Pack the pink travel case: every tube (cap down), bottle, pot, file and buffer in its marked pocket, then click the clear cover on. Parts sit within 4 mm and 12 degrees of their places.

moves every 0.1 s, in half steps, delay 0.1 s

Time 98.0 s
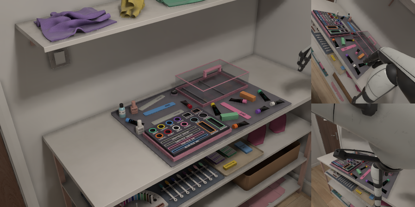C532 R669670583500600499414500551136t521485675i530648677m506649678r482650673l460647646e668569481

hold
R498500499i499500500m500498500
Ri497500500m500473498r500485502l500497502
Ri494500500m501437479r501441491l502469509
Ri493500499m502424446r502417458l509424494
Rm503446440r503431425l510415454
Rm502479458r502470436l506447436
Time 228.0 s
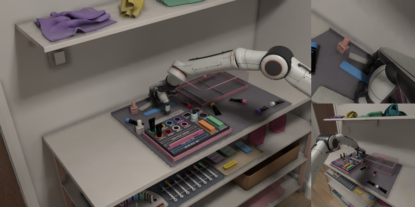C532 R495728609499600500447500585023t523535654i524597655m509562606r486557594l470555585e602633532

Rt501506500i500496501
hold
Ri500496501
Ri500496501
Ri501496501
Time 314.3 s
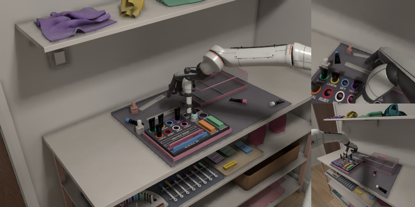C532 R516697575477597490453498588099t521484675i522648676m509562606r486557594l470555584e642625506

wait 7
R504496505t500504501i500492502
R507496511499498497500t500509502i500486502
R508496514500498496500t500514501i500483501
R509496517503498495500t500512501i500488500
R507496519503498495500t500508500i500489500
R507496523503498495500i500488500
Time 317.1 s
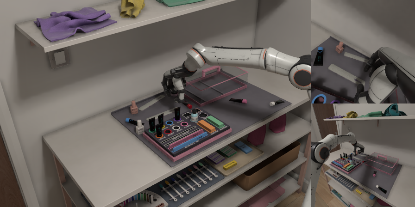C532 R510707599493600496449500586025t524533657i524598656m509562605r486557594l470555585e623638520

R482516503503500495500t500501499i499500500m499500500l501500500
R483514501505500496500t500501499i499500500m499500500
R484512500504498498500i500501500m500500501
R488508497502498497500
R489506498
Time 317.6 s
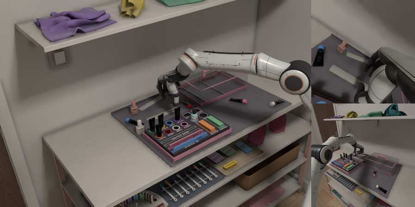C532 R505712600498600499448500585024t524535655i524598656m508562605r486557594l470555584e617644522

R492506498501500498500
R496504500
hold
hold
hold
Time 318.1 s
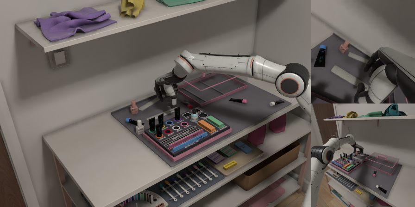C532 R503713599500600500447500585024t524535655i524598656m509562606r486557594l470555584e614646523

hold
R492520493
R485544486
R485556486
R492550493
R499542497
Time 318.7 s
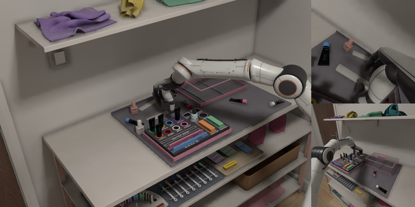C532 R500721598500600500447500585024t524535655i524598656m509562606r486557594l470555584e612648522

R501532498
R501516498502500501500
hold
R503504499
hold
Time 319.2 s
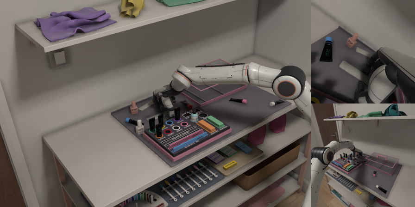C532 R500728597500600501447499585023t524535655i524598656m509562606r486557594l470555584e612649522

Rt500503500i500498501
Rt500505500i500496501
hold
Rt500503500i500496501
Rt501502500i501496501
Ri501496501
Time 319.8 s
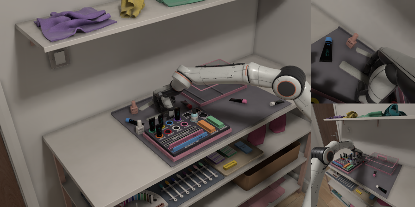C532 R500728597499600501447499585017t524540655i524594656m509562606r486557594l470555584e612649522

Rt500502500i500496500
Rt500503500i500496501
Rt500503500i500496501
Rt500503500i500496501
Rt500503500i500496500
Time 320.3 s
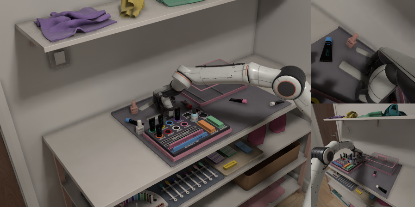C532 R500728597499600501447499585010t524543655i525588656m509562606r486557594l470555584e612649522

Rt500500499i500499500
Rt500503498i500497498m500500497r500500498l500500498
Rt500505497i501494497m500499495r500500496l500500496
Rt501507498r500500496l501501496
Ri501493498m500500495r500500496l501501496
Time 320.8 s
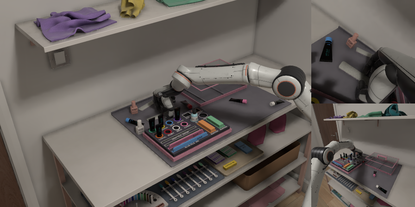C532 R500728597499600501447499585009t524544654i525587656m509562603r486557592l470555582e612649522

Rm500500495r500500496l501501496
Rr500501496
Rt500507497m500500496r500501496l500501497
R503500499m500500496r500501496l500501497
R503486499
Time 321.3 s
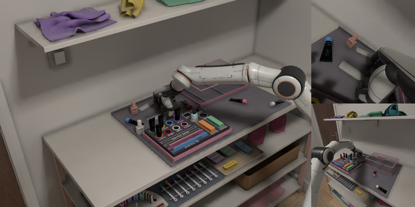C532 R500728597499600500447499585009t525544655i525587656m509561596r486557585l470557577e612649522

R504466500m500501496r500501497l500501497
R519438507500506500500
R535416516500512500500m500502498r499502498l500501498
R545408522500514500500m500502498r499502498l500501499
R550408526498516499500
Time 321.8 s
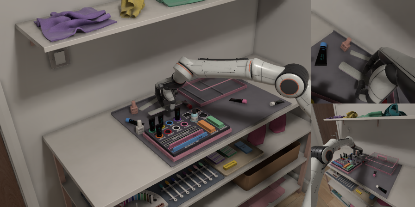C532 R503716599499600501451499587009t525544654i525587656m509563590r486559581l469559573e614646522

R554414526498520499500r500502499
R560416529499524497500
R568430534499528497500
R578442540499534497500
R588462544499540497500
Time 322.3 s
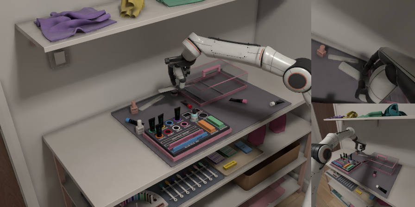C532 R518694607499600500470500595010t525544654i525587656m509564589r486561580l469560572e621641522

R593476547499544497500
R597492549499546497500
R595496548499546497500
R596500546500546496500
R598500547500548496500
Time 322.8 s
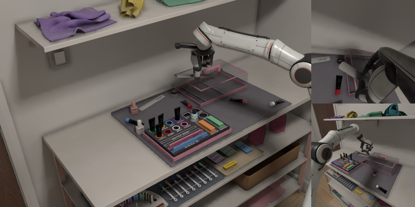C532 R542688619498600500510500599010t525544654i525587656m509564589r486561580l469560572e627638523

R595500548499548497500
R595500548499548497500
R597502549498548496500
R597502549498548496500
R597502549499548497500
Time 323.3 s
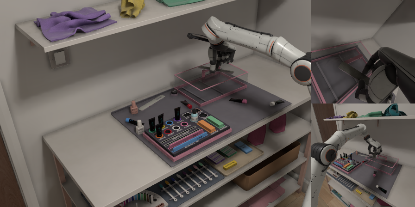C532 R568688632498600500552501585010t525544654i525587656m509564589r486561580l469560572e629639530

R595506548499546497500
R586520543498542496500
R573540535498536496500
R542558519499522497500
R516564505
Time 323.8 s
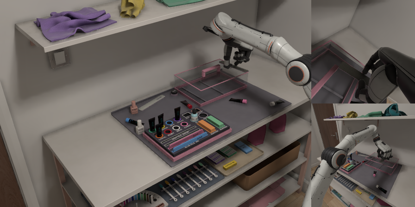C532 R591692644499600500581501558010t525544654i525587656m509564589r486561580l469560572e630646541

R501554498
R499538497
R501518498
hold
hold
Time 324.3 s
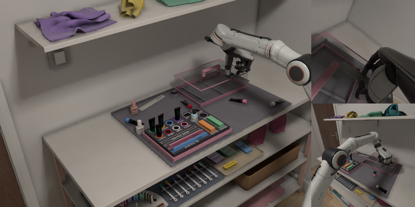C532 R593705645500600500584500555010t525544654i525587656m509564589r486561580l469560572e631646541

hold
hold
hold
R499500497
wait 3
Rt500503499i501496498
Rt499500500i500499500
Rt500499500i500501500
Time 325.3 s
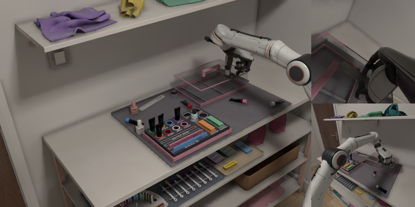C532 R593705645500600500584500555010t525544654i525587656m509564589r486561580l469560572e631646541

Rt500498500i500502500
Rt500497500i499503500
Rt500497500i499504500
Rt499492500i498511500m500498506r500497504l501498504
Rt499494500i498512500m500497510r500496505l500498504
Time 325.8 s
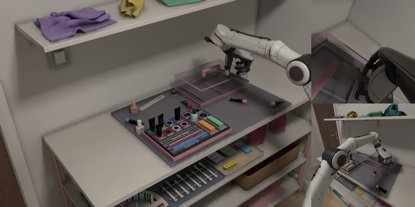C532 R592705645500600500584500555014t525541655i525590656m509564589r486561580l469560572e631646541

Ri498510500m500498512r500498508l501497508
Ri499506500m500500509r500499505l500499505
Rm500501506r500500504l501500504
Ri500501501r500500503l501500502
R503482499i500499501m500500502r500500503l501500502
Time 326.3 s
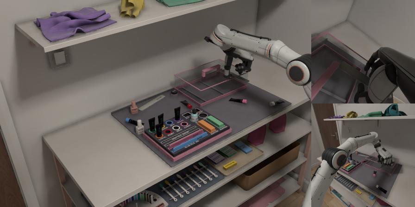C532 R592705645500600500584500555026t524535654i523603656m509562603r486557588l469556580e631646541

R504454498i500498501r500500503l500500502
R502436497i500496500r500500503l500500502
R501436498
R501456498l501499501
R501478498i500499500l501499501
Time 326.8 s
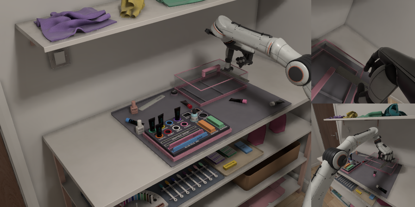C532 R593694645499600500584500555024t524535655i523599657m509562605r486557593l469556584e630647542

hold
hold
hold
Rt500499502i499501503
Rt501492511i498512513
Rt500474521i497530520
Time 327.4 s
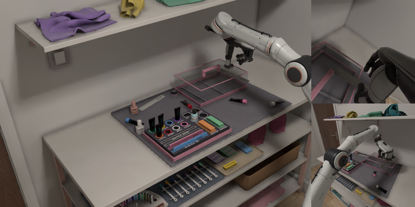C532 R593691645500600500584500555024t523535655i523599657m509562605r486557593l470555584e630648542

Rt502463519i499541515
Rt499462508i501533505
Rt497477500i501514500
Ri501505499
Rt498495499i500502499
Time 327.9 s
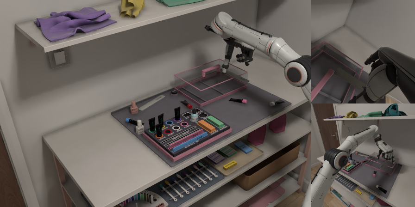C532 R593691645500600500584500555094t523489676i521646677m509562605r486557593l470555584e630648542

hold
hold
hold
hold
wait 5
R512500496497500505500t501507501i500499500
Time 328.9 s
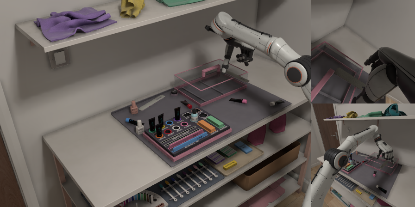C532 R593691645500600500584500555097t521484675i522643678m509562605r486557593l470555584e630648542

R522500490494500510500t501513501i500493500
R534500486490500517500t500515501i500491500
R538500483488500521500t500513500i500492499
R540502484487500522500t499513500i499492499
R539504486484500523500t500513500i500490500
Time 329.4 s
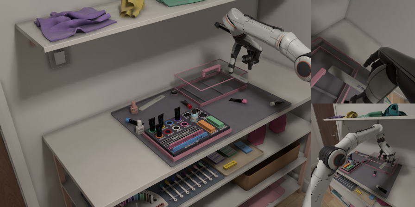C532 R599692642486599491582516554072t522503676i522631678m509562605r486557593l470555584e637641540

R538504488483500525500t500513500i500489500
R534504490484500526500t500511500i500488500
R528504492486500524500t500510500i500489500
R526506492484500523500t500509500i500488500
R525506494484500523500t500509500i500488500
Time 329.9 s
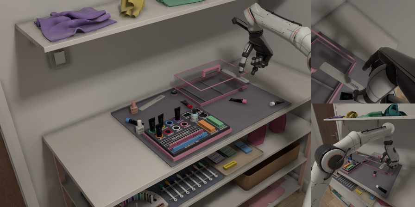C532 R606694638464590477575543550045t521521677i521613678m509562605r486557593l470555584e647637539

R523506497484500526500t500509500i500488500
R518506497484500526500t500508500i500494500
R515508498484500523500t500502500i500496500
R514508499484500523500t500503500
R512508500484500526500i500495499m500500499
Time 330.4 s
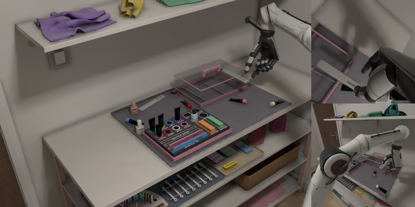C532 R610695637445575464563566541028t521531677i522601678m509562605r486557593l470555584e654638543

R509508501484500526500t500501500i500499500m500500501
R508508502484500526500t500501500m500500501
R506510501484500523500
R506510501484500523500
R506510501484500526500
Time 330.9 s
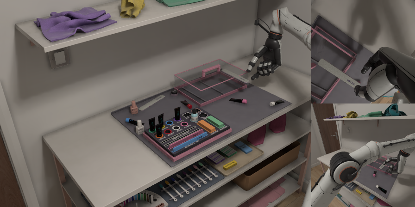C532 R611697637430555454546584530026t521533677i522600678m509561606r486557593l470555584e659643550

R506510501484500526500
R506510501484500526500
R504510500486500524500
R504510500486500520500
R501506498489500514500
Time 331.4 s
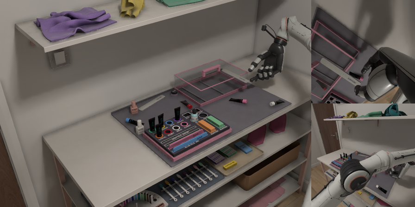C532 R612699638420530447525595517026t521534677i522600678m509561606r486557593l470555584e664650558

R503504499493500512500
R501502498495500509500
hold
hold
R502498497
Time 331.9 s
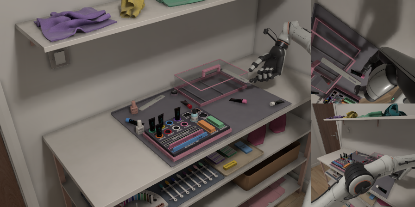C532 R612700638418521446518598511026t521534677i522600678m509561606r486557593l470555584e666654562

hold
R497500498t500503500i500496500
R479504499500504500500t500505500i500494500
R459508499500506500500
R454508491t500504500i500494500
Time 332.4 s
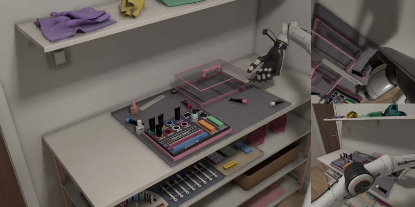C532 R609701638418521447518598511020t521537677i522595678m509561606r486557593l470555584e665654561

R462506486502502501500t500504500i500494500
R480502490t500504500i500494500
R494498494t500504500i500494500
Rt499504500i500494500
Rt500504500i501493500
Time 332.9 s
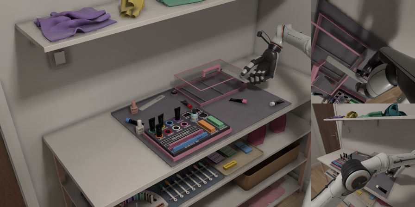C532 R602702637417521448517598511010t522543677i522587679m509561606r486557593l470555584e662652559

Rt500504500i501493500
Rt500505500i501493500
Rt500505500i501493500
Rt500505500i501494499
Rt500505500i500496499
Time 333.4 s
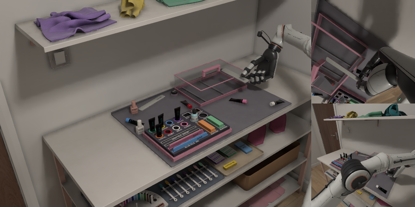C532 R602702637417521448517598511000t521550677i523576679m509562606r486557593l470555584e662651559

Rt500505500
Rt500505498i501494498m500500499l500500499
Rt501509497i502487496m500500496r500500496l500501497
Rt501513495i503482494m500499495l501500496
Ri503484494m500500495r500500496l501501496
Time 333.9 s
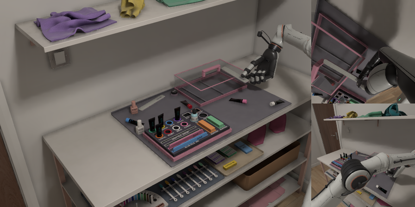C532 R602702637417521448517598511000t521553676i524573678m509562603r486557591l470556582e662651559

R501496498t502515495i503484494m500500495r500500496l501501496
R501482498m500500495r500500496
R500466493501498498500m500500496r500501496l500501497
R494448475506488490500m500500496r500501496l500501497
R484442453512474479500m500500496r499501496l500501497
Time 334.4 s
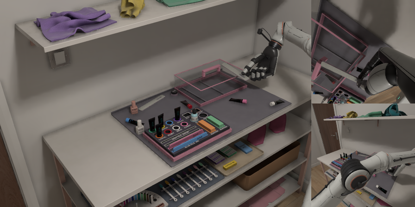C532 R602698636418522447519597512000t521553676i524572678m509561596r486558585l470557577e662651559

R467448431520462470500m500500496r499501496l500501497
R451464414528454465500
R430480406532448466500m500502498r500502498l500501498
R414492403534448467500
R405498403537448469500
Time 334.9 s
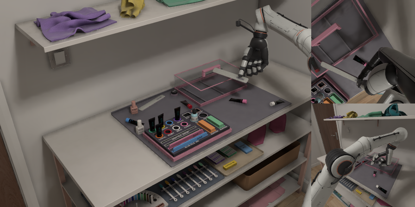C532 R591690615452556432534583544000t521553676i524572678m509563590r486559580l469559573e651642547

R407498402539448474500m500501499r499502499
R408498400543450479500
R409498399544450485500
R410498397547450488500
R412502398547450491500
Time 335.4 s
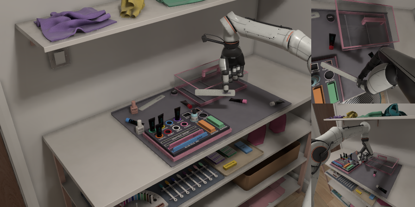C532 R569692590498586448517551584000t521553676i524572678m509564589r485561580l469559572e641630523

R415504397546450497500
R415506397544452501500
R415510402541454506500
R412518410539456509500
R412524417535458512500
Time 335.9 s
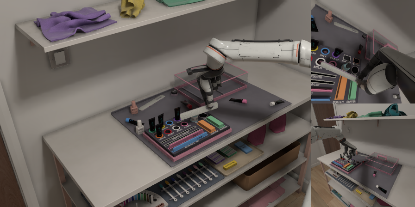C532 R546695566515599492475512596000t521553676i524572678m509564589r485561580l469559572e644624502

R416526426529462513500
R431524444521472512500
R453518465513482510500
R477510484506490509500
hold
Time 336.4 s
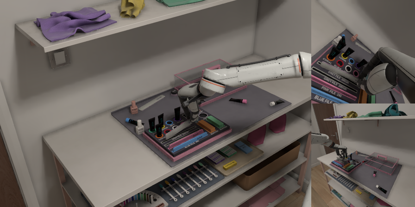C532 R526701552507598517449489585000t521553676i524572678m509564589r485561580l469559572e644623496

hold
R503498502
hold
hold
R503498502
R504498505t503516495i502485494
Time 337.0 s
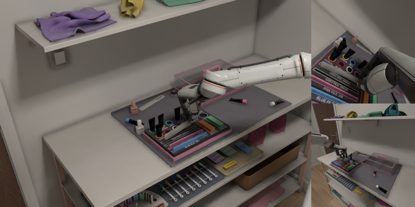C532 R526701551505598517449488585000t521553676i524572678m509564589r485561580l469559572e644623496

hold
hold
hold
R502510501500506500500
R502522501502510501500
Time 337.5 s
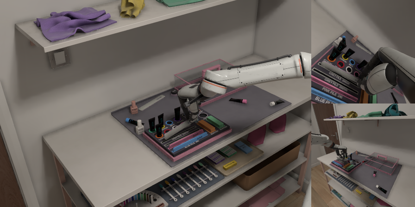C532 R526701552505598517450488585000t521553676i524572678m509564589r485561580l469559572e645623496

R501522503
R500514504500502500500
R499510506
R499508506
R500506504
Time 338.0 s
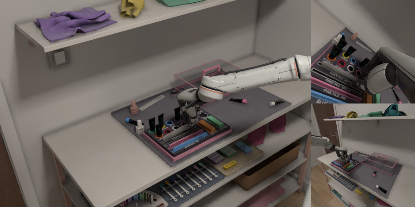C532 R526706553505598517453487587000t521553676i524572678m509564589r485561580l469559572e641624496

R500506504
R497504505
R496502507
R499504502499500502500
R502506497498500503500
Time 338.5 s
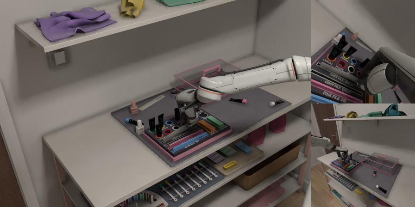C532 R525708554505598517453488587000t521553676i524572678m509564589r485561580l469559572e640625497

R506506494499500506500
R507508497496500507500
R505508499496500507500
R504506500496500507500
R503502499497500505500
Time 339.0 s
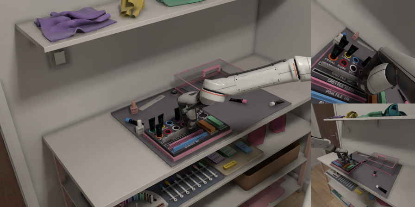C532 R525711553500599514454488588000t521553676i524572678m509564589r485561580l469559572e642624497

hold
hold
hold
Rt502508498i501493498
Rt499500500i500499500
Rt500499500i500501500
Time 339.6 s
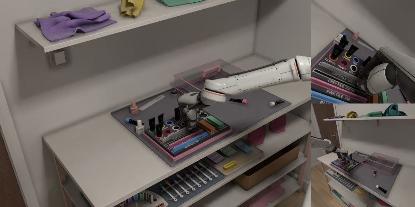C532 R525711553499599513454488588000t521553676i523573678m509564589r485561580l469559572e643624497

Rt500498500
Rt501499500i500503500
Rt501499499i499508501
Rt500497499i497519501m500499506r500497504l501498504
Rt501496499i497522500m500499508r500498504l500498504
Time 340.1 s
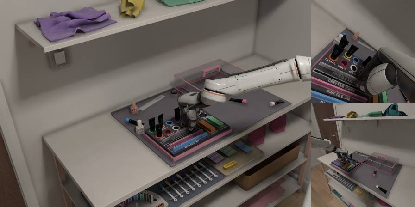C532 R525711553499599513454488588000t521548677i524573678m509564589r485561580l469559572e643624497

Rt500498500i498512499m500499506r500497509l501497508
Rt500501500i500499499m500497506r500500506l500499505
Rt500504501i501494500m500499507r500499504l501500504
Rm499500507r500500503l501500502
Rm499500503r500500503l501500502
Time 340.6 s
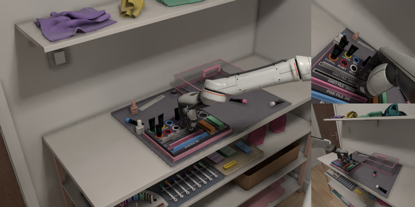C532 R525711553499599513454488588004t521548677i522585678m509561602r486558589l469556581e643624497

Rm500500502r500500503l500500502
R503486502r500500503l500500502
R503462502r500499502
R503446499l501499501
R503448499
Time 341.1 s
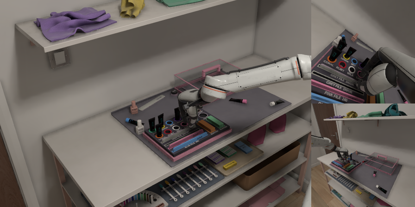C532 R525706553499599513454488588002t521549677i523584678m509561605r486557593l469556584e644623497

R503464499
R502482501
hold
hold
hold
R533498515t500495500i499505500
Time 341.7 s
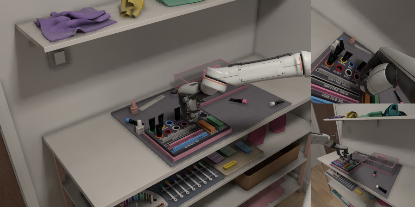C532 R525700553499599513454488588002t521549677i523584678m509561605r486557594l470555584e645623496

R569498530t500489500i499510500
R598496543t500485500i499514500
R610496550i499511500
R617496554498500499500
R618496552
